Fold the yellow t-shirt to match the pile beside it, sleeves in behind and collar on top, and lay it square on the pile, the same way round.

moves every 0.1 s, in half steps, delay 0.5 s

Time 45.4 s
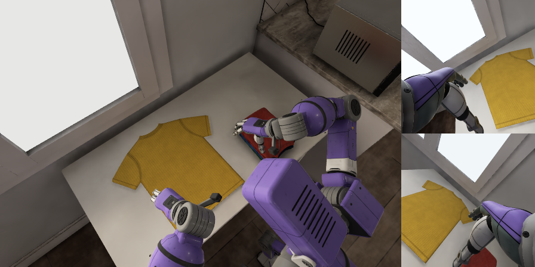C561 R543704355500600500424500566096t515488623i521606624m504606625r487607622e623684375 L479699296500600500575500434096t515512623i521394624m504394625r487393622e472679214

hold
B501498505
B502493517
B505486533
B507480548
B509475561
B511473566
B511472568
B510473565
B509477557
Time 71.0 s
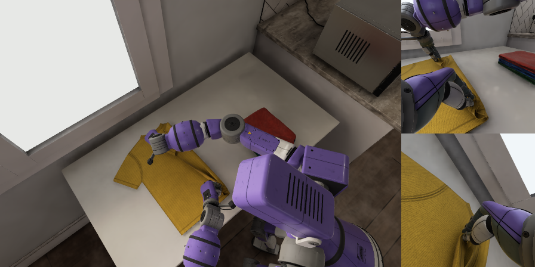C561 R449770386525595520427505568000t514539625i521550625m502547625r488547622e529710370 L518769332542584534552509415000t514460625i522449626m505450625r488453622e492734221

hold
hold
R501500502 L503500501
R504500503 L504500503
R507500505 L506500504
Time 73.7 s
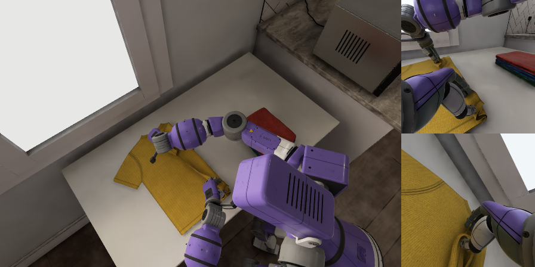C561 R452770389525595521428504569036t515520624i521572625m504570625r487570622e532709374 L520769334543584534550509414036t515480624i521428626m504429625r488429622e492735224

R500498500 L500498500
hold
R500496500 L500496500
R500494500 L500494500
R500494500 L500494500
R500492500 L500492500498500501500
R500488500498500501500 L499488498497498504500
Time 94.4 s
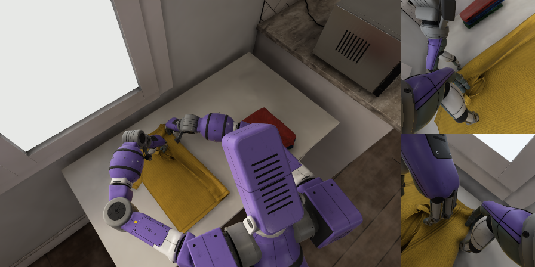C561 R466772400497600498427500568036t515521624i521572626m504572625r488573622e557716363 L448769374484598487430479432060t515491624i521415625m504416626r488415621e434713293

L484500490
Ri500500499 L484500490
L482500491
Ri499500500 L482500491
L484500490
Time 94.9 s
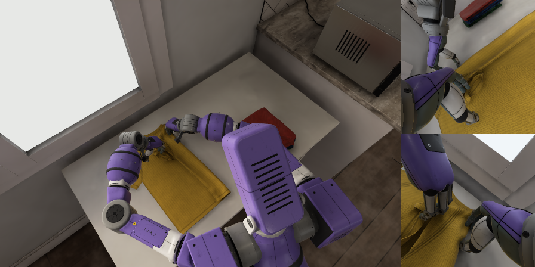C561 R466772400497600498427500568036t515521624i521572626m504572625r488573622e557716363 L444769372484598487430479432060t515491624i521415625m504416626r488415621e433713291

L485502487
L483502488
L484500490
L484500490
L484500490
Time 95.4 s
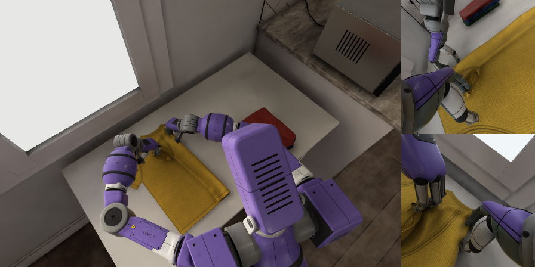C561 R466773400497600497427500568036t515521624i521572625m504572625r488573622e557716363 L440769369484598487430479432060t515491624i521415625m504416626r488415621e432713288

Ri501500500 L486500489
Rm500500501 L486500489
L484500490
L484500490
L485502487
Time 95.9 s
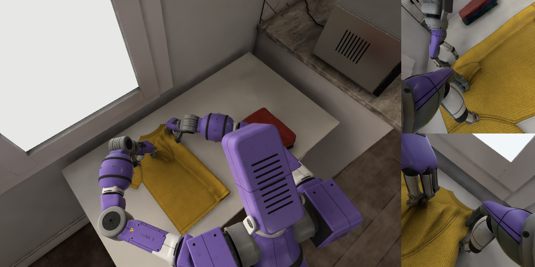C561 R466773400497600497427500568036t515521624i521572625m504572625r488573622e557716363 L435769366484598487430479432060t515491624i521415625m504416626r488415621e431713285

Rm500500499 L485502487
L486500489e496492493
Ri500500501 L487500491
L488500493
L491500495
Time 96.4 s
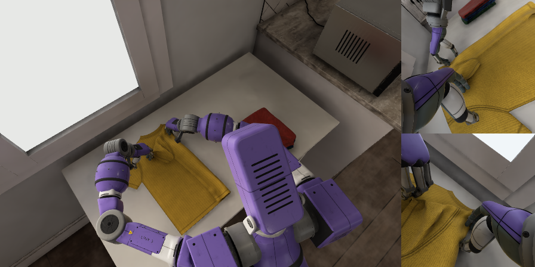C561 R466773400497600497427500568036t515521624i521572625m504572626r488573622e557716363 L431769363484598487430479432060t515491624i521415625m504416626r488415621e430713283

Ri499500500 L496500497
hold
Ri500501500
hold
Rt500498500i500503500m500503501r500503500
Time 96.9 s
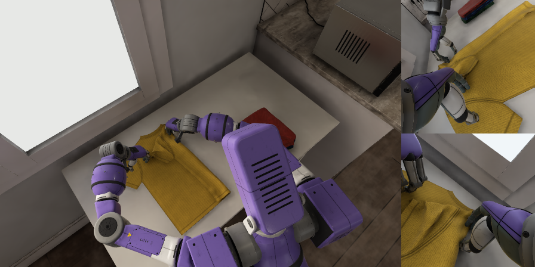C561 R466772400497600498427500568036t515521624i521572626m504572625r488573622e557716363 L428769360484598487430479432060t515491624i521415625m504416626r488415621e430712281

R500498500t500492500i500510499m500508500r500508500
R500494500502502499500t500487500i500518499m500513500r500513500
R501488502t500484500i500523499m500517500r500515500
R500484500t500483500i500519499m500517500r500516500
R498482496501502497500t500488500i500508500r500512500
R497484495i500501501
R494486492502502499500i500498501
R493490490
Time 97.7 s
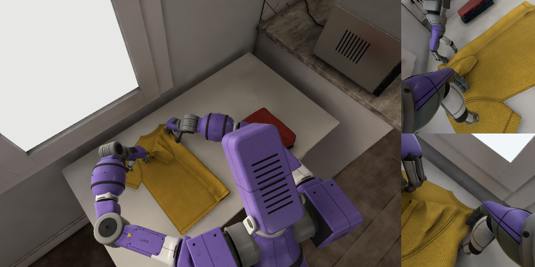C561 R466772400498600498427499569059t515511625i521586625m504583625r488584622e557715363 L428769360484598487430479432060t515491624i521415625m504416626r488415621e430712281

R490492485502502499500 L500502500
R488494481
R486498480502500499500 L500504500
R487500482503500501500 L500506500
R488502481503502501500 L500506500
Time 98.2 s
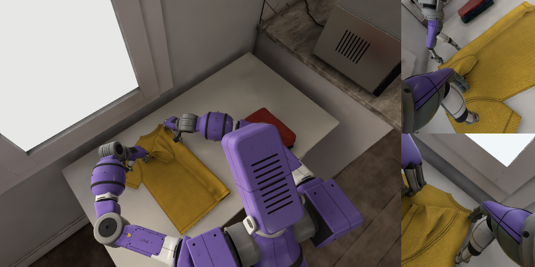C561 R466768399499600499428499570086t515496625i521598625m504597625r488598622e557713363 L428769360484598487430479432060t515491624i521415625m504416626r488415621e430712281

R490502480 L500506500
R491504482 L500506500
R493506486499502498500
R493510486 L500502500
R493510490
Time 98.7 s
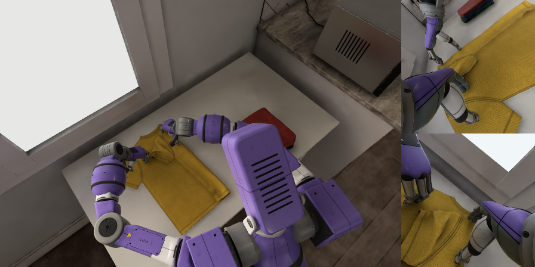C561 R462767394499600501429498571086t515496625i521598625m504597625r488598622e554712362 L428770360484598487430479432060t515491624i521415625m504416626r488415621e430712281

R496510496
R498512496
R499514498 Li499501500
R500514500
R501510502
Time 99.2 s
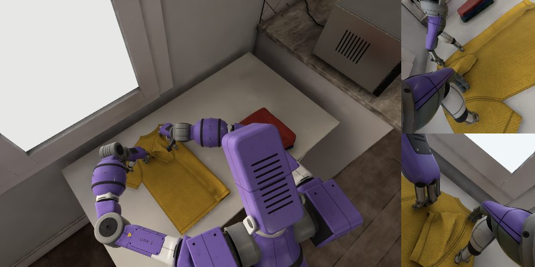C561 R460768390500600501430499572086t515496625i521598625m504597625r488598622e552713361 L428771360484598487430479432060t515491624i521415625m504416626r488415621e430713281

R501506502
R500504500
hold
hold
hold
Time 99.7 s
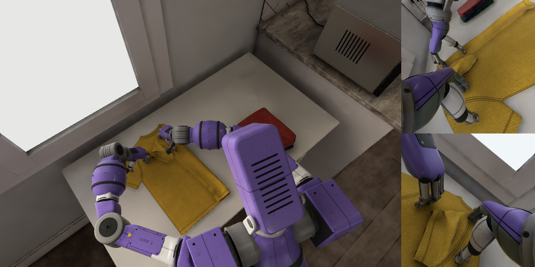C561 R460772389499600501430499572086t515496625i521598625m504597625r488598622e552714360 L428771360484598487430479432060t515491624i521416625m504416626r488415621e430713281

L500502500
R500502500 L500504500
Li501500501
R501502502
R502502504 Li501499500m500499500
R504502504
R507502505
R508502507 Li500499500
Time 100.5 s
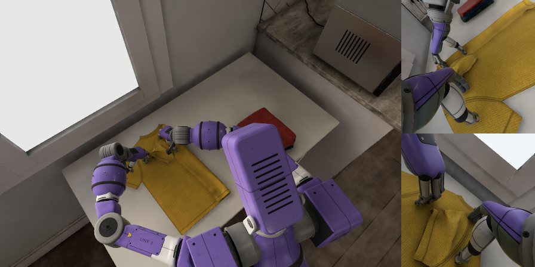C561 R460772389499600501430499572086t515496625i521598625m504597625r488598622e552715360 L428771360484598487430480432060t515491624i521416625m504416626r488415621e430713281

R509502509t500500499
R511502508m500501500
R512500510
R509500509t499500500 Li500499500
R509502509
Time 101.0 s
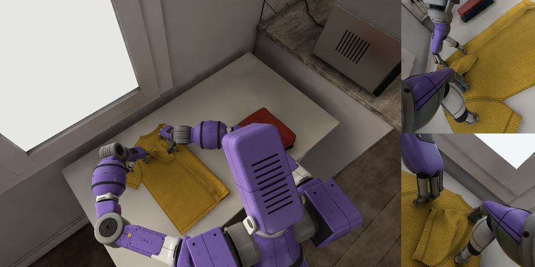C561 R461772390499600501430499572086t515496625i521598625m504597625r488598622e553715361 L428771360484598487430480432060t515491624i521416625m504416625r488415621e430713281

R511502508
R511500508
R509500509t499500501
R509502509m500499501 Lm500500499
R511502508m500499500
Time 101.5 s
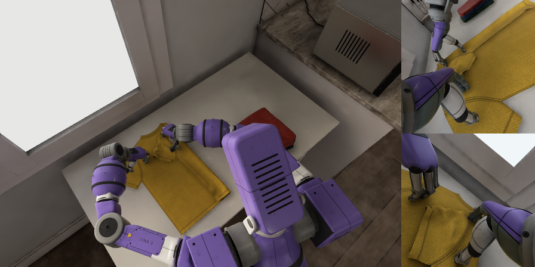C561 R464772393499600501430499572087t516496624i521598625m504598625r488598622e556715362 L428771360484598487430480432060t515491624i521416625m504416625r488415621e430713281

R511502508
R511502508t499503500i500498500r500496500 Lm500500501
R511502508t499508501i500495501m500498500r500494500
R509502509t499513501i500493501m500497500
R508502507t499508501i500495501r500497500 Li500499500
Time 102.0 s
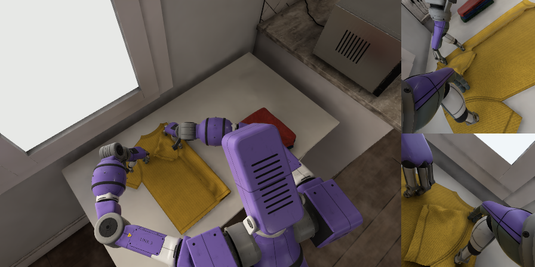C561 R466772395499600501430499572087t516496625i521598625m504597626r488598622e558715364 L428771360484598487430480432060t515491624i521416625m504416625r488415621e430713281

R505502506t499503500i500499500r500498500
Rt499499499r500498500
Rt499497499i500502499
R501502502i500501499r500498500
Rm500499500r500498500
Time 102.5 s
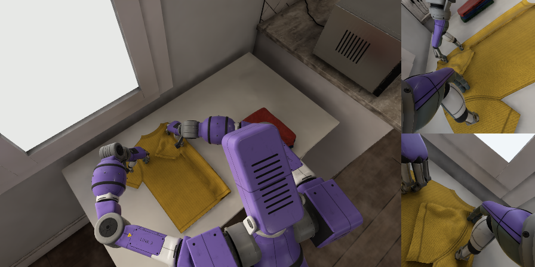C561 R469772396499600501430499572074t516504626i521592626m504595625r488592622e560714365 L428771360484598487430480432061t515491624i521416625m504416626r488415621e430713281

Rt499502500i500498500m500498500r500498500 Lt500497500i500502500m500503500r500503500
R500498500t499513500i500492501m500494500r500498500 L500500500t500492500i500508500m500509500r500508500
R498492501t500526499i500485501m500491500 L500496500t500488500i500512500m500512500r500512500
R498484501500498500500t501533495i500481499m500489499r500497500 L501492502t500489500i500512500m500513500r500512500
R497480499498496501500t501528493i500481497m500487499r500493500 L501488502t500490500i500511500m500506500r500510500
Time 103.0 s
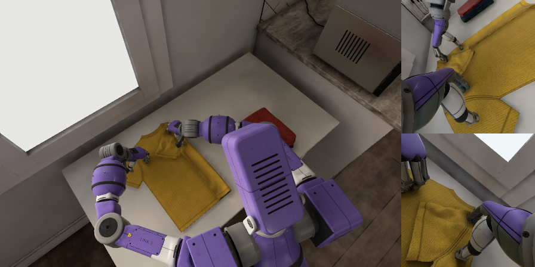C561 R469772397499600501430499572076t516502625i521593625m504594625r488589622e561714365 L428771360484598487430480432061t515491624i521416625m504416626r488415621e430713281

R501476497497494499500t501523491i500480495m500482498r500488500 L501484502t500492500i500505500m500506500r500505500
R504472494499492498500t501515494i500484496m500483498r500485500 L500482500t500497500i500504500r500503500
R506468486500488500500t498483506i500505502m500502501r500499500 L497482499m500501500r500503500
R510472479500486500500t498480508i500507503m499502502r500499500 L496484497t500494498i500506499m500502499r500504500
R508484485499490498500t498484506i500507503m500501502r500495500 L497490499t500498500i500501500m500501500r499500500
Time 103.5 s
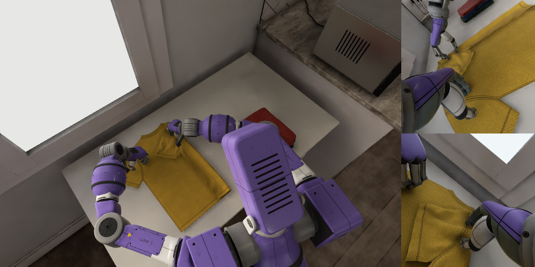C561 R469769397499600501429499571025t517536621i521571625m505580624r488585622e561713365 L428770361484598487430479432032t515477625i521430625m504430626r488430621e430712281

Rt500508498i500495499m500495499r500490500 Lr500499500
Rt500499500i500500501m500499500r500499500
R500500500t500498500i500501500m500499500r500497500
R504498494500498500500t500493502i500502501m500497501 L497498499
R505494488500494500500t500497501 L496498497
